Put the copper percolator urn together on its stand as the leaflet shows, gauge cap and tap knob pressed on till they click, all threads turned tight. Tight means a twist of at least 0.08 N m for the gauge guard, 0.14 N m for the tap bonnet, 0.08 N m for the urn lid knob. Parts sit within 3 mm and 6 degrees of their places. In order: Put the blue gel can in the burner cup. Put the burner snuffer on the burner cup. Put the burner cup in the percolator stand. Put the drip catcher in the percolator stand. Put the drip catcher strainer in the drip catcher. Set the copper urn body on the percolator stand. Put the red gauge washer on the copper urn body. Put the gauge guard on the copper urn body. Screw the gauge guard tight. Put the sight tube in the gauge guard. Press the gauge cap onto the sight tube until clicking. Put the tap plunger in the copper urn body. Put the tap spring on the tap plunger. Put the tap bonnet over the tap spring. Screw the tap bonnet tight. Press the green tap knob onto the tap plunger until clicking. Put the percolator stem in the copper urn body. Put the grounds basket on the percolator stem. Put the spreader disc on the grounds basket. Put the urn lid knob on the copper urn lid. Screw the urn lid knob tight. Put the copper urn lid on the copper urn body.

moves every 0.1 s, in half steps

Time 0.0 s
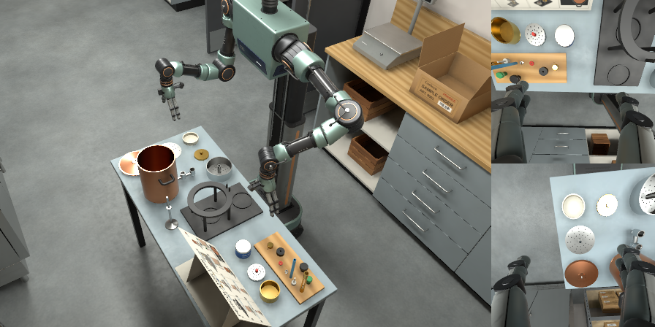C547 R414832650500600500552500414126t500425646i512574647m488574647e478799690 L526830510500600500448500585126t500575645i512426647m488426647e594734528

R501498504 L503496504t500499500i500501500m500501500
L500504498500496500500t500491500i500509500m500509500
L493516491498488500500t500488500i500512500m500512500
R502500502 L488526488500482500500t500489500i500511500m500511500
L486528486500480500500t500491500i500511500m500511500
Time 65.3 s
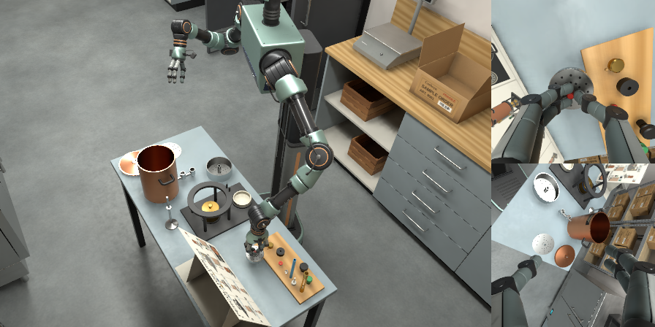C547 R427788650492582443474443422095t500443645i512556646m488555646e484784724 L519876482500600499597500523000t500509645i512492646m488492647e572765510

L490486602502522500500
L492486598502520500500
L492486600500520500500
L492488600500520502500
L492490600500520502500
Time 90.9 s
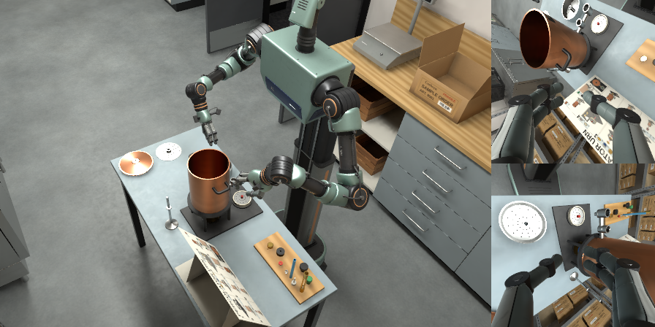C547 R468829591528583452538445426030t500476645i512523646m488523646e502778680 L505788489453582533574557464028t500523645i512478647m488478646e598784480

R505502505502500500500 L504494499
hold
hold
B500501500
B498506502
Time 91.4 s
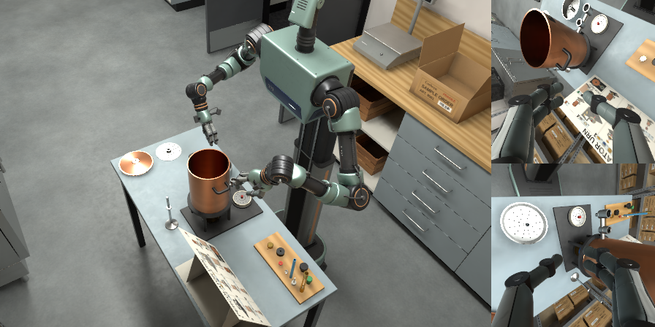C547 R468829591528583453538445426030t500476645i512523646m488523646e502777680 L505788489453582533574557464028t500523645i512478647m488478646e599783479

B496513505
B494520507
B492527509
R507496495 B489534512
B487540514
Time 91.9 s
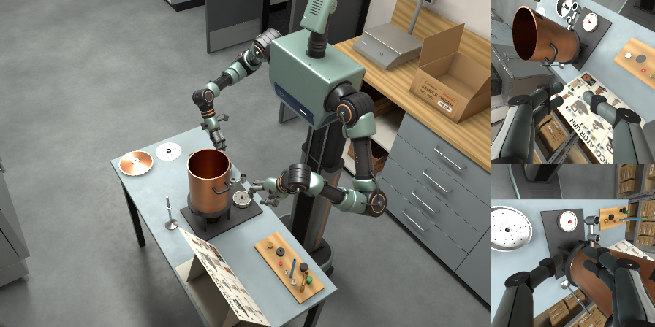C547 R479829579530583454540445427030t500476645i512523646m488523646e509777670 L519788477452582531575557467028t500523645i512478647m488478646e612783472

B486546516
B484552518
B482556520
B480560522
B480562522
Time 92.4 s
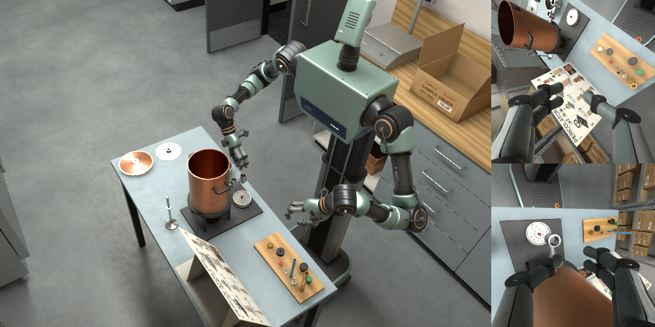C547 R504829553533583456546445430030t500476645i512523646m488523646e526777648 L552788455450582528577557473028t500523645i512478647m488478646e643783457

B480565523
B478568524
B477569524
B478568524
B478568524
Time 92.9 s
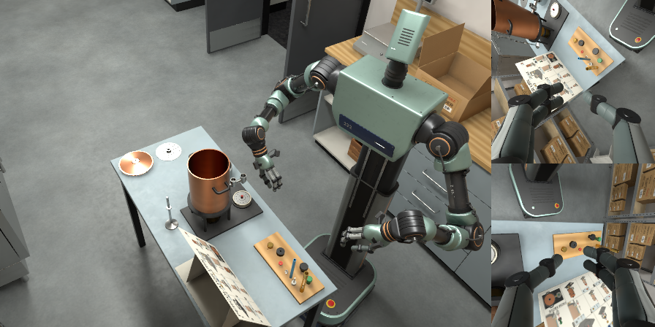C547 R538829524537584460552445434030t500476645i512523646m488523646e551777621 L594788431447582523579557480028t500523645i512478647m488478646e684783441

B478567524
B479566523
B481561522
B481560522
B482554519
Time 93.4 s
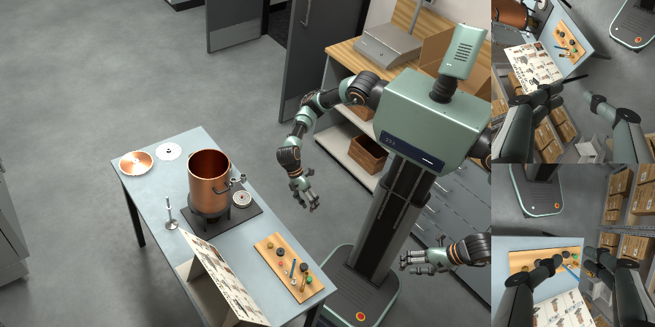C547 R572829500540584463557445439030t500476645i512523646m488523646e577777597 L636788411445582519581557487028t500523645i512478647m488478646e725783430

B484550518
B486544516
B488539514
B490534511
B492526509
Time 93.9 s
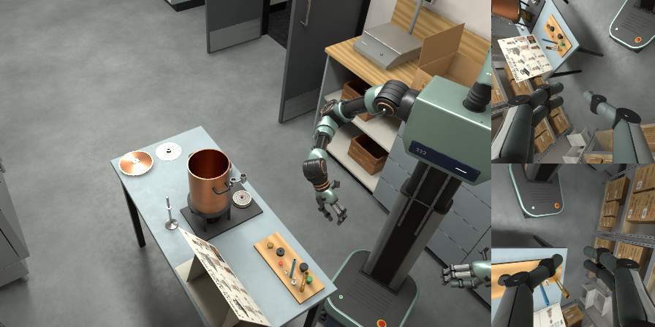C547 R593829487542584465560445442030t500476645i512523646m488523646e596778582 L661788402444582516581557491028t500523645i512478647m488478646e752783424

B494519507
L495498507 B496513505
hold
hold
hold
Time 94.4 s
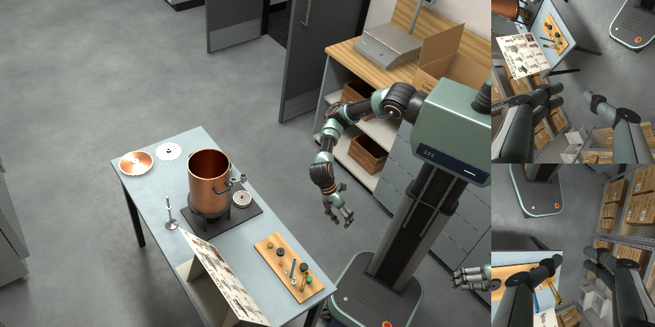C547 R599829483543584466561445443030t500476645i512523646m488523646e600777579 L668788399444582515582557492028t500523645i512478647m488478646e759783423

hold
hold
hold
R486514498505502505500
R461534497509506509500
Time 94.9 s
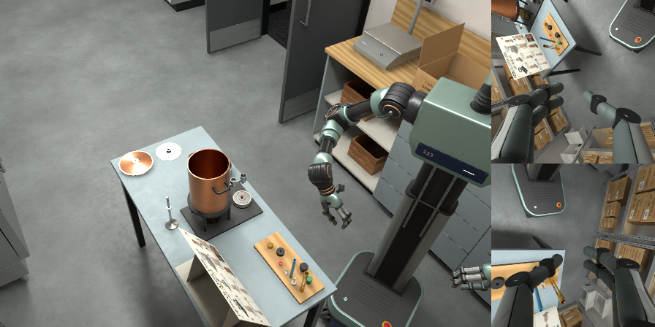C547 R596831483540585467561448441030t500476645i512523646m488523646e601779578 L668788400444582515582557492028t500523645i512478647m488478646e759783423

R439552495512508512500
R424564495517510518500
R418570493519510520500
R420570493517512520500
R418572493517512522500
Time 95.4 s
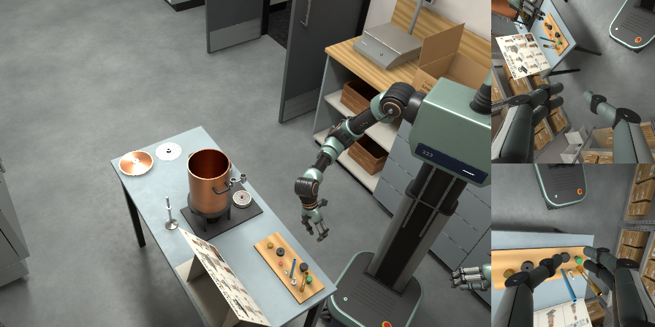C547 R574850481524594477562467429030t500476645i512523646m488523646e605789563 L668788399444582515582557492028t500523645i512478647m488478646e759783423

R420570493517512522500
R420570491515512522500
R417572487516512524500
R421572481516512524500
R430568474516512524500
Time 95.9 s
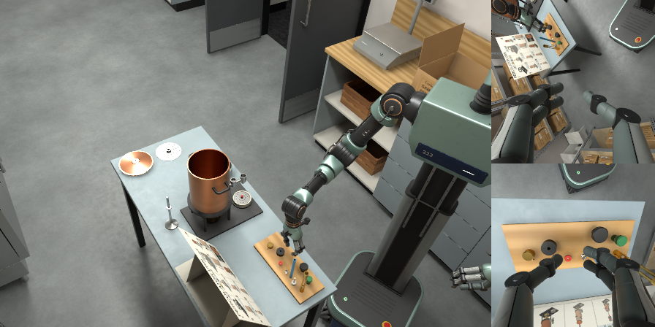C547 R553869478504599490557489419030t500476645i512523646m488523646e604794542 L668788400444582515582557492028t500523645i512478647m488478646e759783423

R447556471513510522500
R466538473510508517500
R484518486505504509500
hold
hold
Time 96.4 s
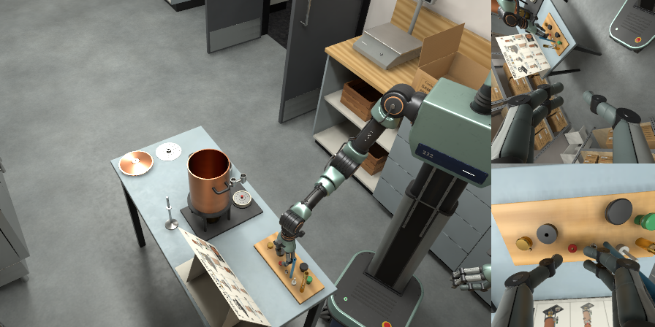C547 R546877473495600496554500416030t500476645i512523646m488523646e603794529 L668788399444582515582557492028t500523645i512478647m488478646e760783423

hold
hold
R500498500
R498498498
hold
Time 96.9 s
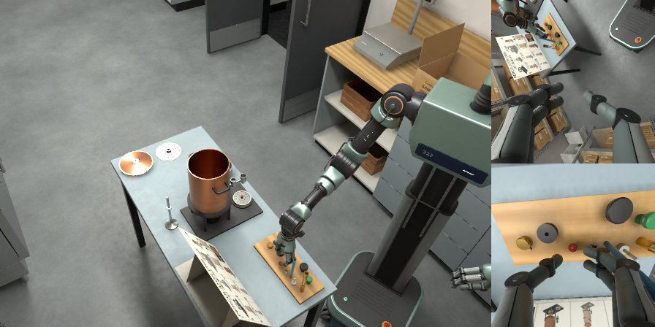C547 R545877473494600496554500416030t500476645i512523646m488523646e603794529 L668788399444582515582557492028t500523645i512478647m488478646e760783423

hold
hold
R499520506
R497542507t500503500i500497500m500497500
R499548504i500498500m500498500
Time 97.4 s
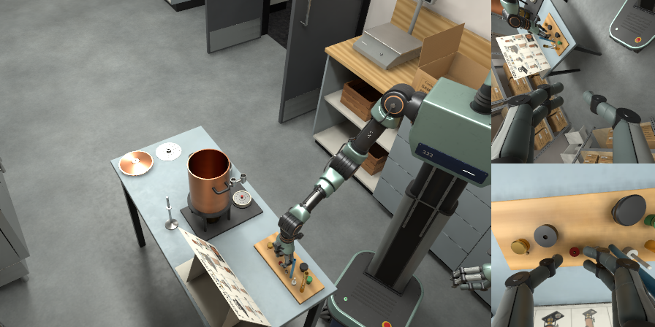C547 R545883474495600496554500416028t500477645i512522646m488522646e602793526 L668788400444582515582557492028t500523645i512478647m488478646e760783423

R500540502500502502500t500503500i500497500m500497500
R502524502t500505500i500495500m500496500
R502508502t500505500m500496500
Rt500505500i500495500m500496500
Rt500505500i500495500m500496500
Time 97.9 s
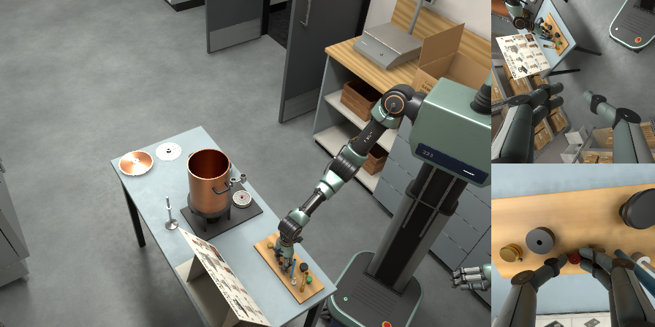C547 R545887474494600496554500416017t500483645i512517646m488517646e602793523 L668788399444582515582557492028t500523645i512478647m488478646e760783423

Rt500505500i500495500m500496500
Rt500505500i500495500m500496500
Rt500505500i500496500m500495500
Rt500499500i500495500m500501500
Rt500503498i500498499m500498499
Rt500504498
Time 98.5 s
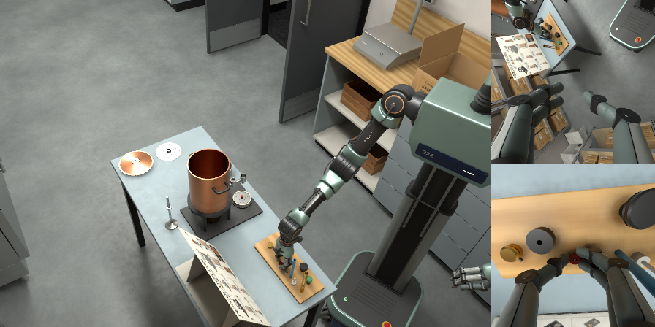C547 R545887474494600496554500416011t500486646i512512647m488515647e602793523 L668788399444582515582557492028t500523645i512478647m488478646e760783423

Rt500506498m500496499
hold
R500496502t500504499i500498500
R499476504t500503499
R493454511
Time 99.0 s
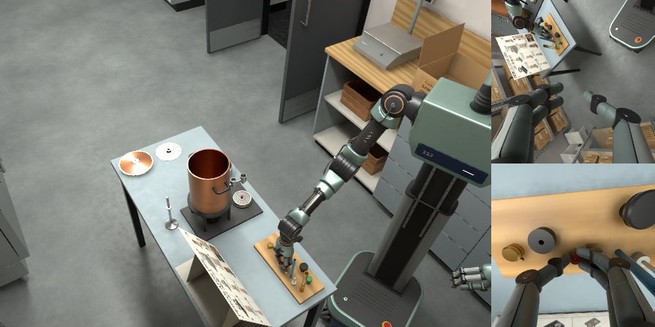C547 R545887474494600497554500416009t500488645i512513646m488515647e602793524 L668788399444582515582557492028t500523645i512478647m488478646e760783423

R481440535
R466438561
R456440577
R451444584
R450446586
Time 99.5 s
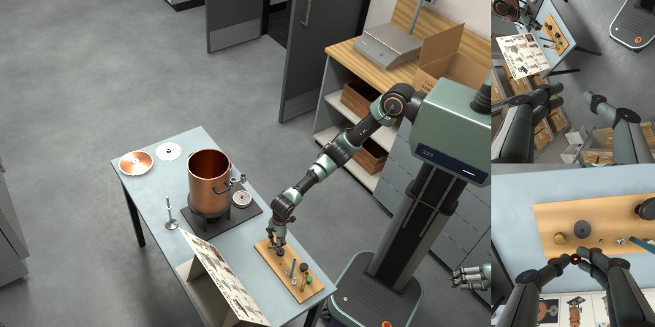C547 R536870489493600496554501416009t500488645i512513647m488515647e597790543 L668788400444582515582557492028t500523645i512478647m488478646e760783423

R450448586
R451450584
R450448588
R451450584
R450450586
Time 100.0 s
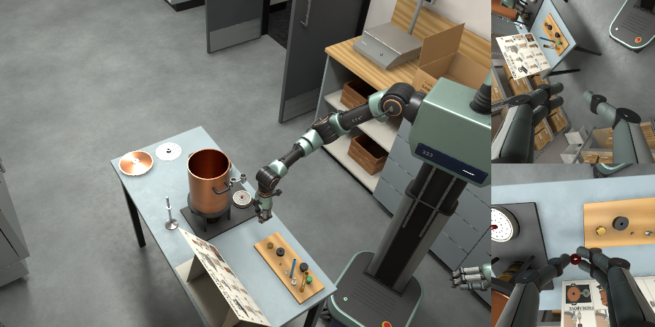C547 R523858510494600496554500416009t500488645i512513647m488515647e586777562 L668788400444582515582557492028t500523645i512478647m488478646e760783423

R450450586
R450452586498500498500
R449452582
R447452582
R443452583
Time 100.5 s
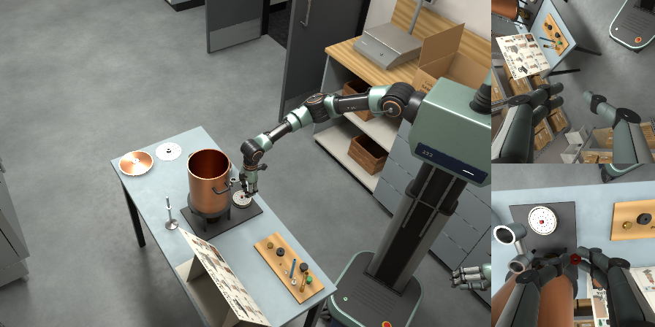C547 R507844535495600495554499416009t500488645i512513647m488515647e577760573 L668788400444582515582557492028t500523645i512478647m488478646e759783423

R442458579502500500500
R443468571
R453486555
R472508532500498502500
R491526511
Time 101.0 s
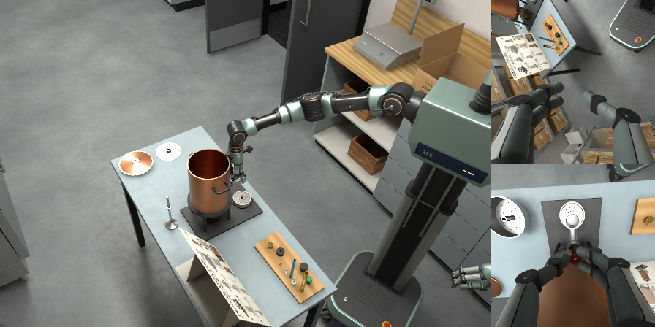C547 R493839551495600495554499416009t500488645i512513647m488515647e572757568 L668788400444582515582557492028t500523645i512478647m488478646e759783423

R500520502502500502500
hold
R504498501
hold
hold
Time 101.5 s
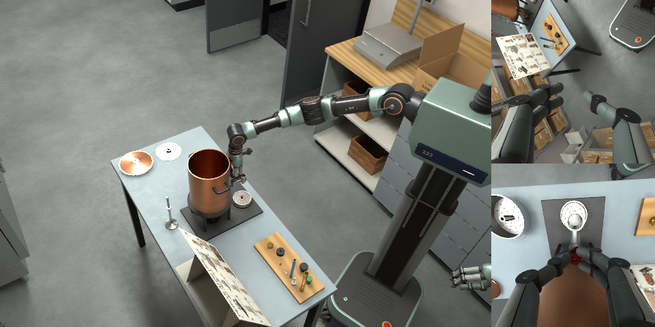C547 R493842552494600496554500416009t500488645i512513647m488515647e572759565 L668788400444582515582557492028t500523645i512478647m488478646e759783423

hold
R504496499
R506496499
hold
hold
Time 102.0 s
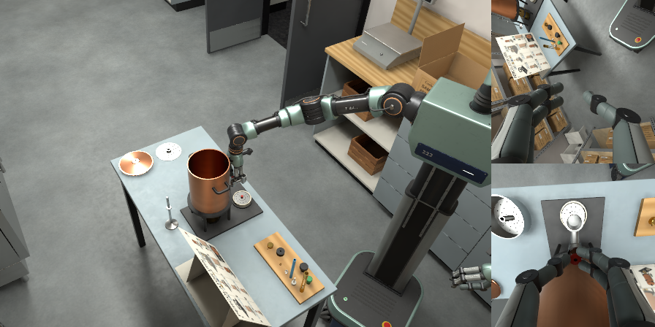C547 R493842552494600496554500416009t500488645i512513647m488515647e572759566 L668788400444582515582557492028t500523645i512478647m488478646e759783423

hold
R504502501
R504506499
hold
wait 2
R504500501
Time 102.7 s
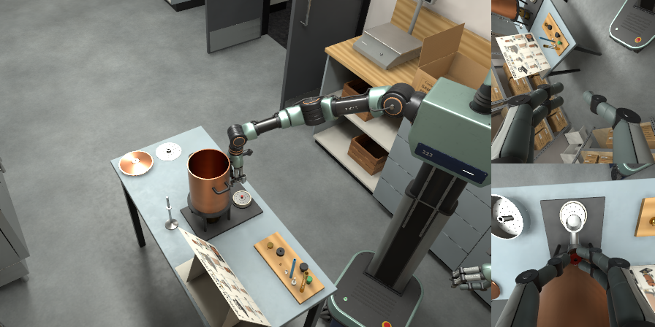C547 R493843551494600496554500416009t500488645i512513647m488515647e572760565 L668788400444582515582557492028t500523645i512478647m488478646e759783423

R502502502
hold
hold
hold
Rt500502500
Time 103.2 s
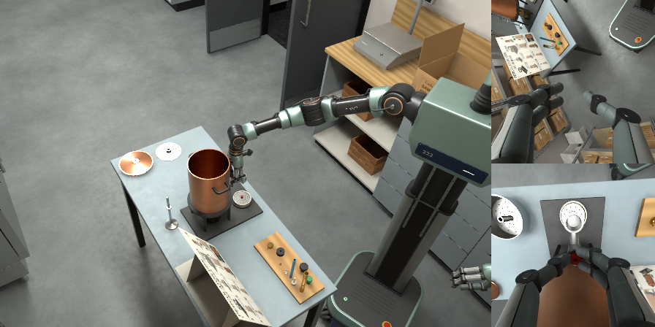C547 R494843551494600496554500416009t500488645i512513646m488515647e572760565 L668788400444582515582557492028t500523645i512478647m488478646e759783423

Rt500501500i500499500m500499500
Rt500499500i500501500m500501500
Rt500498499i500503500m500503500
Rt500497499i500504500m500504500
Rt500496500i500505501m500505500
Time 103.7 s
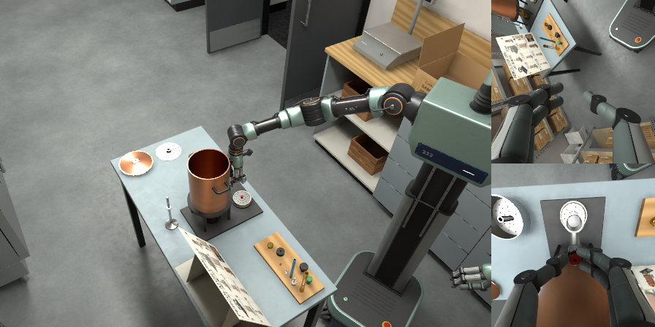C547 R493843552494600496554500416013t500485645i512514646m488516647e572760565 L668788400444582515582557492028t500523645i512478647m488478646e759783423

Rt500492500i500510501m500508500
R504498499i500511501m500509500
Ri500511501m500503500
Ri500504501m500499500
Ri500499500
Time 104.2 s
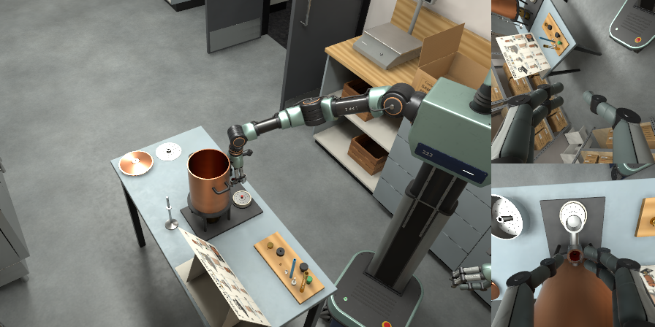C547 R493843551494600496554500416029t500477645i512525647m488523647e572760565 L668788400444582515582557492028t500523645i512478647m488478646e759783423

Ri500497500
hold
hold
R502494502
R502476502
R502458502
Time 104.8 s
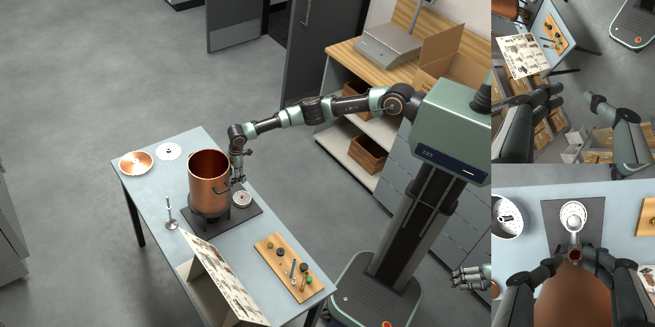C547 R493841552494600496554500416028t500477645i512522647m488522647e572759566 L668788400444582515582557492028t500523645i512478647m488478646e759783423

R504452501
R504456499
R504472499
hold
hold
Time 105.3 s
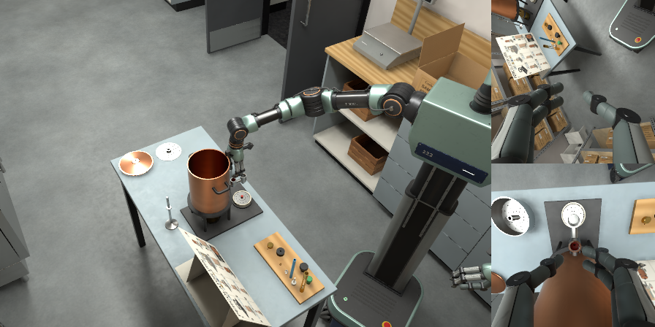C547 R494833552494600497554500416028t500477645i512522647m488522647e572753572 L668788400444582515582557492028t500523645i512478647m488478646e759783423

hold
R522506481500498500500t500498500i500502500m500502500
R543516460500496498500
R562524437501492496500
R570526421503490495500
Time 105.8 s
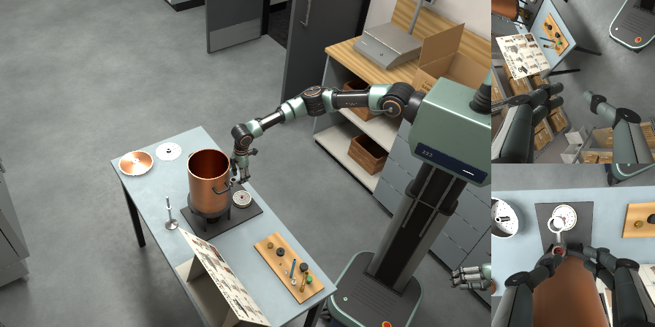C547 R499836545495600497556500417031t500476645i512523647m488523647e574755574 L668788400444582515582557492028t500523645i512478647m488478646e759783423

R574522409502488498500
R573518403500486500500
R569512405500486500500
R567508402500486500500
R565504400500484500500
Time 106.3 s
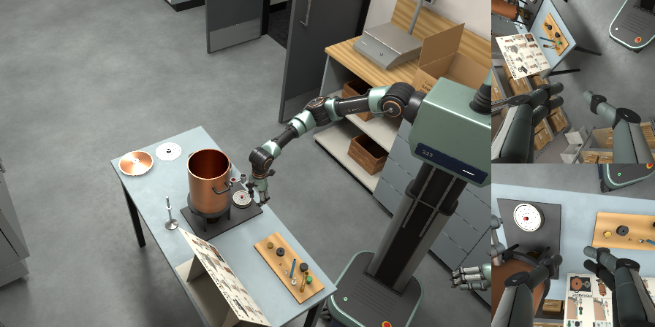C547 R520842518497600498567501425031t500475645i512524647m488524647e580767571 L668788400444582515582557492028t500523645i512478647m488478646e759783423

R567504400500484498500
R566504398502486498500
R563504400502486500500
R563504400500486500500
R563504400500486498500
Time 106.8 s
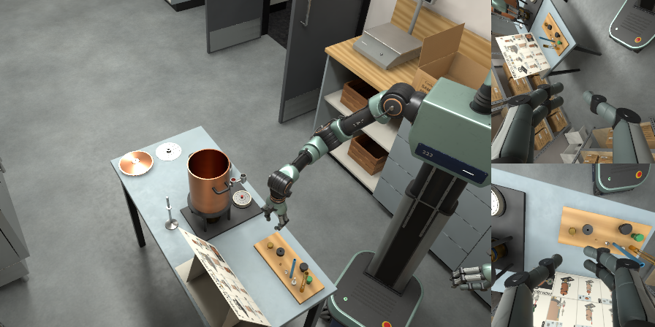C547 R536844490498600498576501435031t500475645i512524647m488524647e590785552 L668788399444582515582557492028t500523645i512478647m488478646e759783423

R564504398502486498500
R564504398502486500500
R563504400502486500500
R564502398500486498500
R564502398500486498500
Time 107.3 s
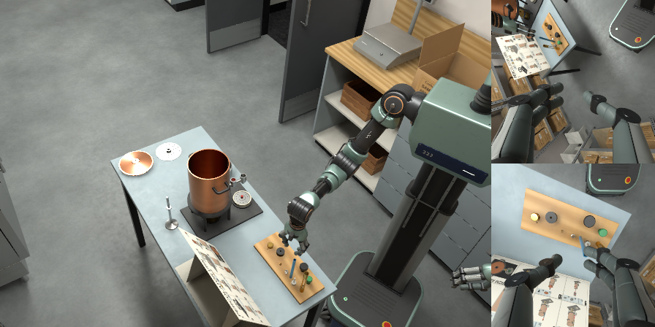C547 R554845462500600499584500446031t500475645i512524647m488524647e604794524 L668788399444582515582557492028t500523645i512478647m488478646e759783423

R560502407500486500500
R548502425500488500500
R537502444500492500500
R520500471500496500500
hold
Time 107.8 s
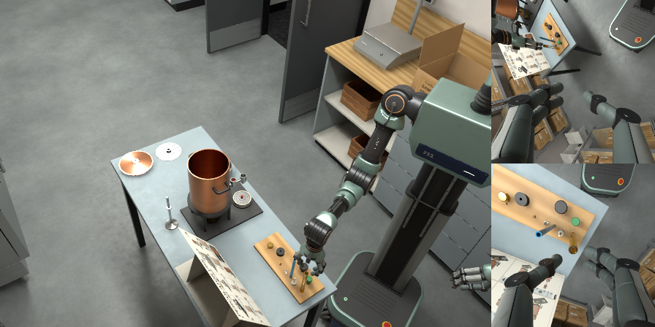C547 R565846444500600500589500454031t500475645i512524647m488524647e613793507 L668788399444582515582557492028t500523645i512478647m488478646e760783423

hold
hold
hold
hold
R499500504
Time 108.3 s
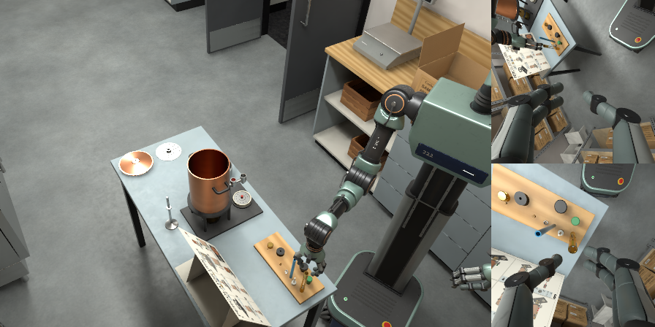C547 R565846444500600500589500454031t500475645i512524647m488524647e613793507 L668788399444582515582557492028t500523645i512478647m488478646e760783423

hold
R499500504
hold
hold
hold
R501520504
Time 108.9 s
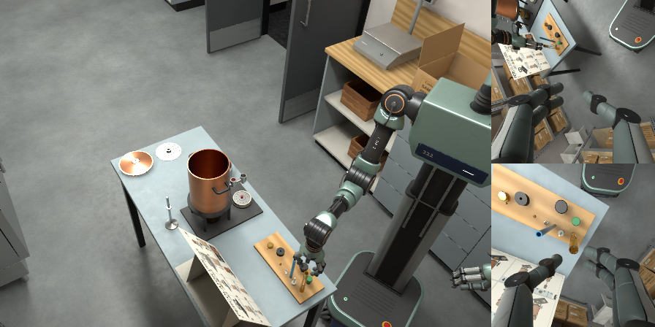C547 R565846444500600500589500454031t500475645i512524647m488524647e613793508 L668788399444582515582557492028t500523645i512478647m488478646e760783423

R499540504t500504500i500496500m500496500
R499548504t500505499i500496499m500496499
R498540502t500503500i500497500m500497500
R501526504t500505500i500495500m500495500
hold
